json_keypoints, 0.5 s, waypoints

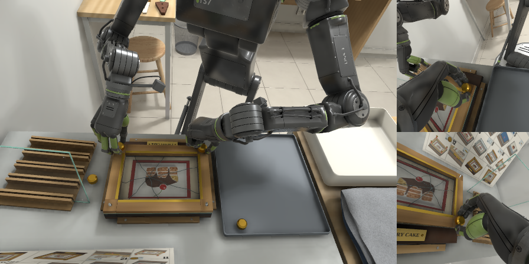R 468 -123 859, 0 1 -100, 100 9 0, 22, tips 15 28 124, 24 64 125, 6 65 125, -9 40 66, -21 39 59. L 369 85 860, 0 -1 -100, 30 95 -1, 20, tips 15 -30 124, 24 -65 126, 6 -64 125, -10 -40 66, -22 -39 59. Base. Camera 828 210 1452, -64 -20 -75, -39 92 9
{"right": {"points": [468.4, -123.4, 979.4, 447.0, -124.5, 859.5, 488.5, -120.7, 859.3], "thumb": [14.6, 28.0, 124.3], "index": [23.9, 64.2, 125.3], "middle": [5.8, 65.2, 124.9], "ring": [-9.5, 39.9, 66.3], "little": [-20.9, 39.2, 59.1]}, "left": {"points": [368.8, 86.3, 980.0, 375.0, 104.6, 859.9, 362.8, 66.3, 860.2], "thumb": [15.0, -29.7, 124.0], "index": [24.1, -65.4, 125.6], "middle": [6.2, -64.5, 125.3], "ring": [-9.9, -39.8, 65.6], "little": [-21.5, -38.8, 59.2]}, "base": [0.0, 0.0, 0.000]}

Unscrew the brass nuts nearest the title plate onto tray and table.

{"right": {"points": [469.2, -122.8, 976.8, 460.4, -132.0, 857.0, 475.1, -115.1, 856.7], "thumb": [16.3, 44.0, 119.9], "index": [22.5, 56.2, 123.4], "middle": [6.2, 58.4, 122.9], "ring": [-9.5, 39.9, 63.9], "little": [-21.2, 39.3, 56.6]}, "left": {"points": [367.3, 86.0, 978.1, 361.5, 95.6, 858.0, 371.5, 75.0, 858.1], "thumb": [16.3, -39.9, 121.1], "index": [22.7, -59.3, 123.6], "middle": [6.2, -58.6, 123.0], "ring": [-9.9, -40.3, 63.2], "little": [-21.0, -39.3, 57.0]}, "base": [0.1, 0.0, 0.000]}
